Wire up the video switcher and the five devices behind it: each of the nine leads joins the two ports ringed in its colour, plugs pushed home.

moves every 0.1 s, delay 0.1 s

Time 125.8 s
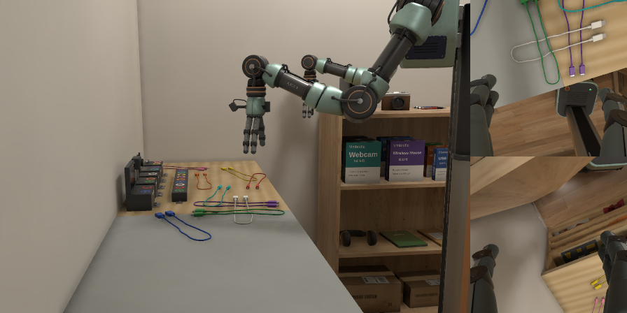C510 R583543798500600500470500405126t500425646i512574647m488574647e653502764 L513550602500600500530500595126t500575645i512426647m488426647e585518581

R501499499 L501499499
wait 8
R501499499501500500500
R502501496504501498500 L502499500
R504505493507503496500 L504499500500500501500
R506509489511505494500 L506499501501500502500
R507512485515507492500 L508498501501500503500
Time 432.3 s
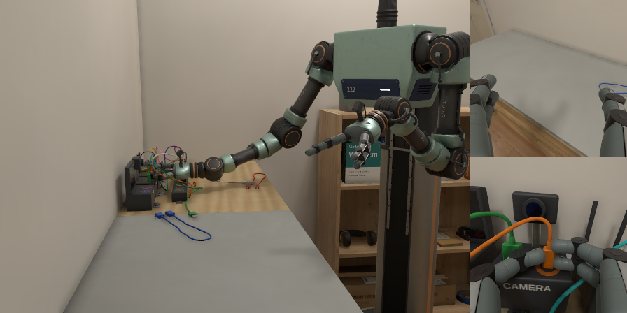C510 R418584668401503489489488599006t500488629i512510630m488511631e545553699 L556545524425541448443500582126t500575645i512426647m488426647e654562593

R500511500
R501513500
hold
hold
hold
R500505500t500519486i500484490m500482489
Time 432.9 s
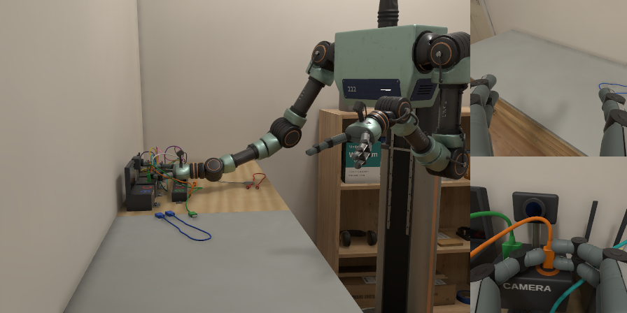C510 R418584668401502489489488599006t500488629i512510630m488512631e545552698 L556545524425541448443500582126t500575645i512426647m488426647e654562593

R501499500t500509493i500493495m500491494
R501497500t500497499i500504499m500502498
R502497500t500493501i500508500m500506499
R505497500t500492501i500508501m500507500
R510496500t500492501m500506500
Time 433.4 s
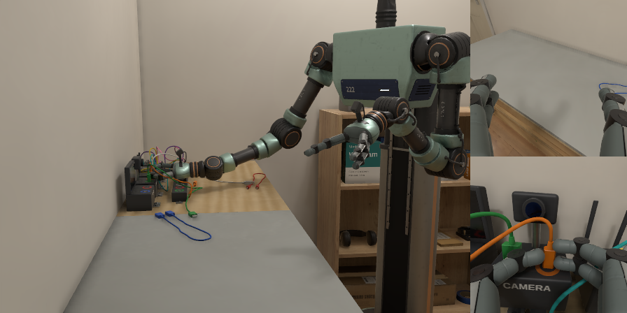C510 R419584668401504489489488599014t500484629i512515630m488515630e547553701 L555545524425541448443500582126t500575645i512426647m488426647e654563593

R516495502t500497500i500502500m500503500
R520491503t500500499m500500501
R515487502t500502500i500499500m500499500
R506482501m500499500
R501478500
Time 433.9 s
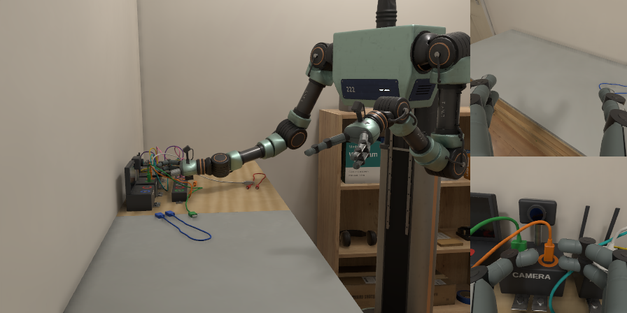C510 R425580668401504490489488599021t500480629i512518630m488518631e553554707 L555545524425541448443500582126t500575645i512426647m488426647e654562593

R500477500
R501477500
R501478500
R502482500
R501487500
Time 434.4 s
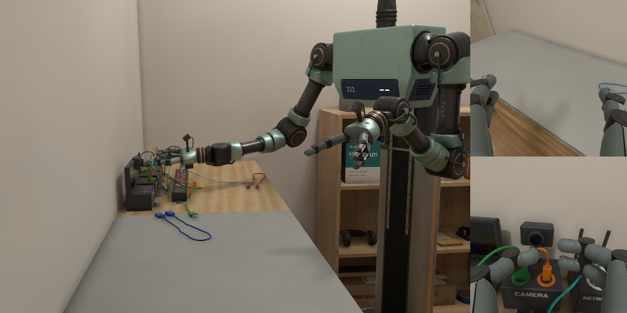C510 R425569668401504490489488599020t500481630i512518631m488518631e552553712 L555545524425541448443500582126t500575645i512426647m488426647e654562593

R501493500
hold
hold
R504495502502495501500t500495500i500505500m500504500
R508491504504490502500t500487500i500513500m500513500
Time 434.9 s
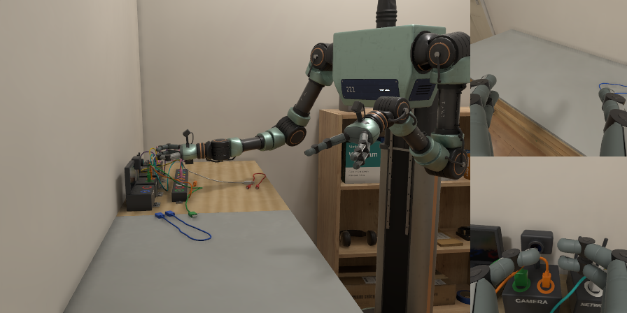C510 R425567668401504489489488599020t500481630i512518631m488518631e552552714 L555545524425541448443500582126t500575645i512426647m488426647e654562593

R511488506507485502500t500484505i500521510m500520510
R513486506510482501500t500481513i500524516m500524516
R514485506515479500500t500481515i500517513
R514486506519476499500i500510506m500510506
R513489506522475497500t500493504
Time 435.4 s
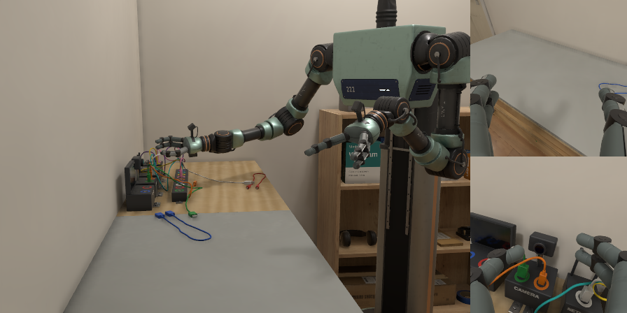C510 R431561670409508460460469586074t500455644i512546646m488546646e550536737 L555545524425541448443500582126t500575645i512426647m488426647e654562593

R511493506524476495500
R509496505525477494500
R507499506526479494500
R507501508528480493500
R509504510529481493500
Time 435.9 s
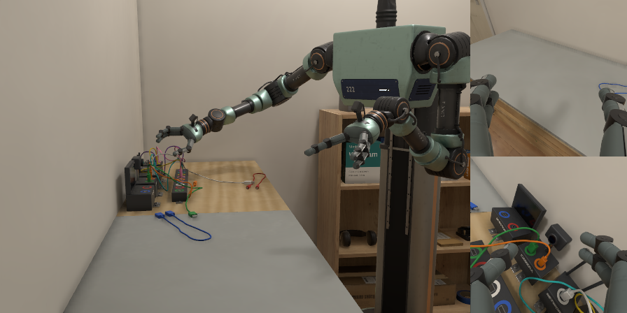C510 R437560673434540437427446542080t500451646i512548646m488547646e539510749 L555545524425541448443500582126t500575645i512426647m488426647e654562593

R510507512528482493500
R511511513528482493500
R510514513528484494500
R509519511527486495500
R506524508527488494500
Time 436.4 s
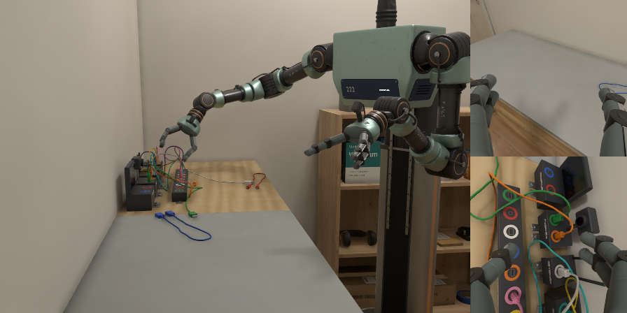C510 R441567680459577451416447488080t500451646i512548646m488547646e535514744 L555545524425541448443500582126t500575645i512426647m488426647e654562593

R504527506526491494500
R503525502524494494500
R502522501520496494500
R502516499515498495500
R502511499510499496500
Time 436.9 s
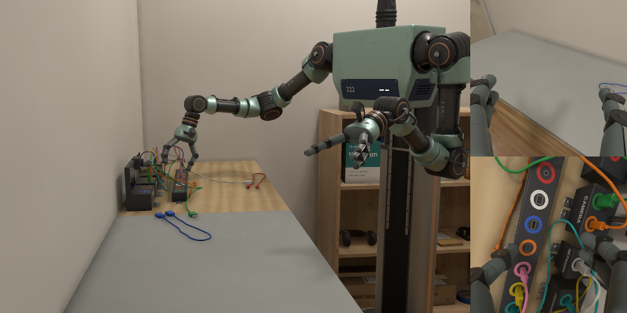C510 R442580683473595481415468459080t500451646i512548646m488547646e531531724 L555545524425541448443500582126t500575645i512426647m488426647e654562593

R502504500505499498500
R502500500
R502499500501500500500
hold
hold
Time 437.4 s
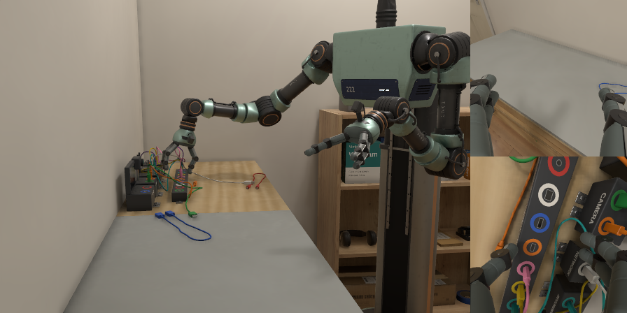C510 R443583683476596488414473456080t500451646i512548646m488547646e530533721 L555545524425541448443500582126t500575645i512426647m488426647e654562593

R501512499
R501525499
R501530499
R501525500
R501517500
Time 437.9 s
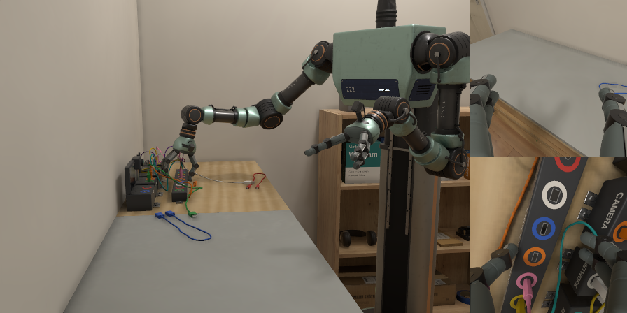C510 R443593683477596488414474456080t500451646i512548646m488548646e532537717 L555545524425541448443500582126t500575645i512426647m488426647e654562593

R501508500
R501502499
R503501500
R510501499
R519501498
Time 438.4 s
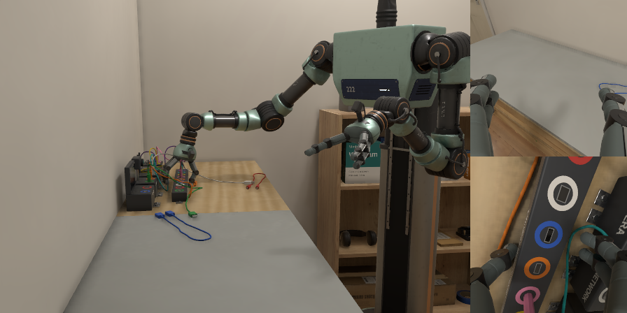C510 R443596683476596488414473456079t500452645i512548646m488548646e533538717 L555545524425541448443500582126t500575645i512426647m488426647e654562593

R526501497
R528501498499501500500
R528501497t500497500i500495500
R531501497t500497500i500488501
R532502497i500485501m500491501
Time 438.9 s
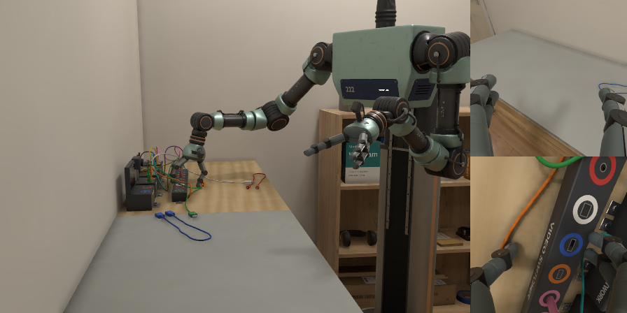C510 R454596681475596488414472457089t500451646i512558645m488557645e540537727 L555545524425541448443500582126t500575645i512426647m488426647e654562593

R529503498t500499500i500485502m500488502
R527504498t500501500i500486501m500488501
R525504499i500486501m500489501
R518503501m500489501
R509499501i500498500m500486501
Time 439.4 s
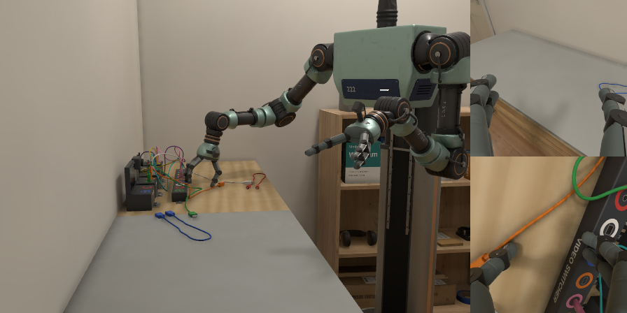C510 R466595680474596487415471457080t500451646i512543647m488554646e545535735 L555545524425541448443500582126t500575645i512426647m488426647e654562593

R504493501i500505500m500487501
R501482500t500499500i500507500m500501500
R502470500m500506500
R503463500
R502473500
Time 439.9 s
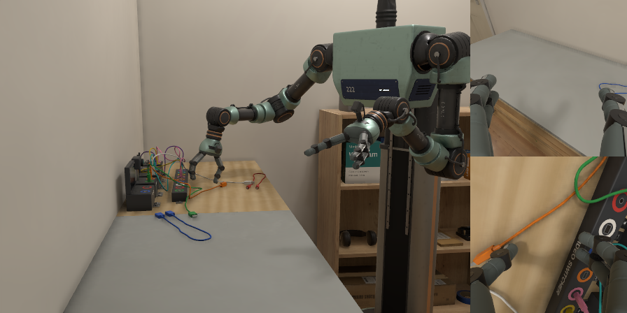C510 R468587680476596487414473457078t500451646i512547647m488546647e542527740 L555545524425541448443500582126t500575645i512426647m488426647e654562593

hold
hold
hold
R503494502501504499500t500505499i500496499m500497500
R506488504501509498500t500511492i500488488m500489489
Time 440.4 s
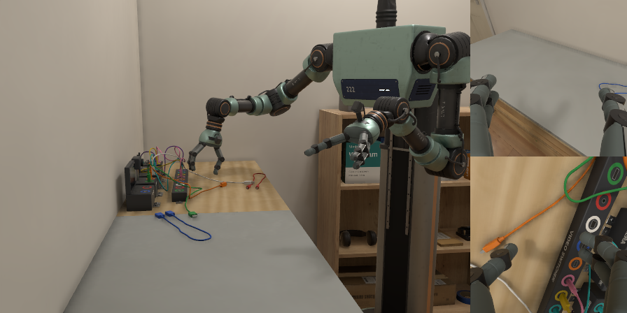C510 R468583680476596488414473457079t500451646i512547647m488547647e540525741 L555545524425541448443500582126t500575645i512426647m488426647e654562593

R509485505502515496500t500512488i500488488m500489489
R513485508502521494500t500511487i500488487m500488486
R517488511503526492500t500510491i500490493m500489492
R521492514504529491500t500507495i500490496m500489495
R522499515504531491500i500491499m500491498
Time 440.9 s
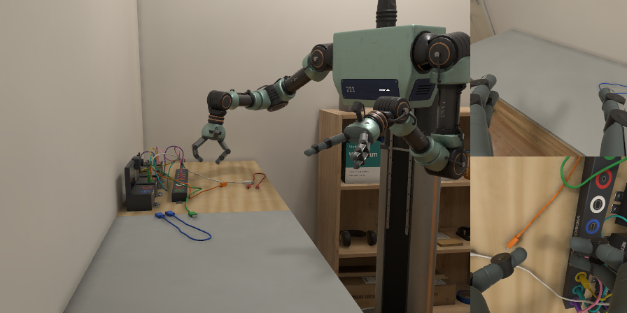C510 R474577685484599499402484489043t500469631i512529632m488529632e538520743 L555545524425541448443500582126t500575645i512426647m488426647e654562593

R522506516504532491500t500502499i500494499m500494499
R520517515503531492500t500504500
R518525513502531493500t500507500m500498500
R515531510500528495500t500507499i500498499m500498499
R511532507499523497500t500502500i500499500m500499500
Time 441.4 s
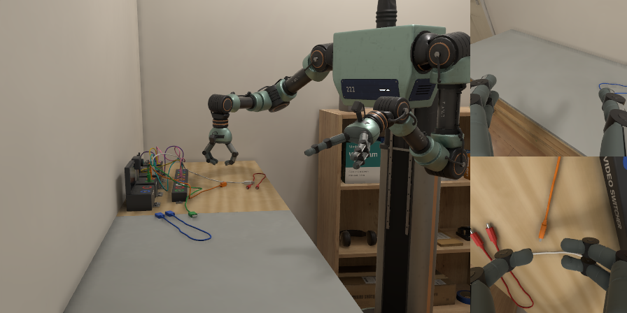C510 R484585692501600508410497543029t500476629i512522630m488522631e542524742 L555545524425541448443500582126t500575645i512426647m488426647e654562593

R507527504499516498500t500502499i500497499m500497499
R504521502499511499500t500506497i500493498m500493498
R502510501t500500501i500501500m500501500
R502503500500502501500t500498501i500503501
Rt500497502
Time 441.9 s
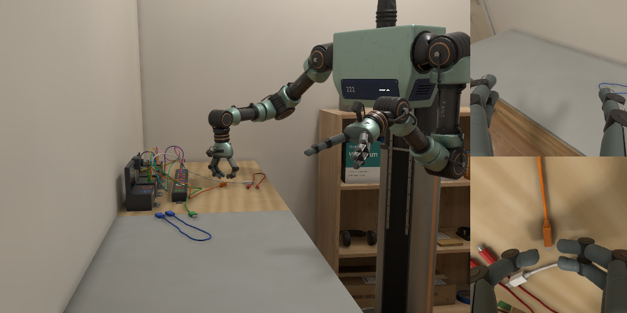C510 R486596694505600506422501562021t500480628i512518629m488518630e545529741 L555545524425541448443500582126t500575645i512426647m488426647e654562593

R501498500
R500499500501499499500t500503500i500497500m500497500
R495505494506498496500t500505498i500497499m500497499
R492511488509498493500t500503500i500497500m500498500
R495512487507499494500t500504498i500498499m500498499
